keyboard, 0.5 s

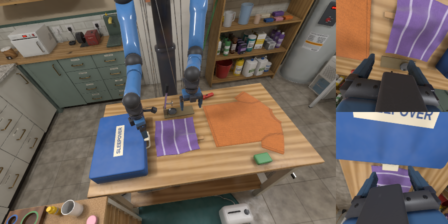R -199 688 478, 0 100 0, -42 0 91, 87. L 77 666 610, 0 100 0, -99 0 -14, 94. Base. Camera 837, -6 75 65, 100 8 0

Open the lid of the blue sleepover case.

R> d12 f14 s4 e11 x2
